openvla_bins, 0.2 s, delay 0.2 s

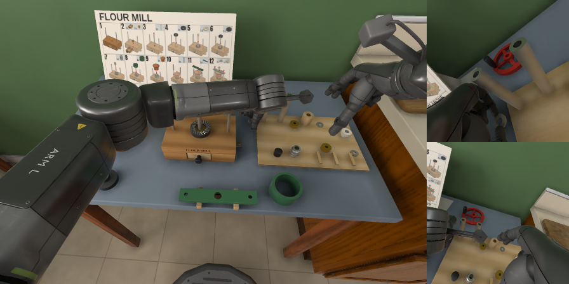R 250 -68 416, -24 53 82, 32 -75 58, 96, tips 15 -12 123, 24 106 124, 6 107 125, -10 40 66, -22 39 59. L 120 -65 649, -3 62 79, 8 79 -61, 9, tips 18 -30 107, 18 -62 108, 7 -45 64, -10 -42 58, -22 -41 52. Base. Head 4 45. Camera 1291, -1 -61 -79

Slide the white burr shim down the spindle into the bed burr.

128 128 128 128 128 128 255 128 128 128 128 128 128 128 128 128 128 128 128 128 128 128 128 128 127 128 128 128 0 128 128 128 128 128 128 128 128 128 128 128 128 128 128 128 128 128 128 128 128
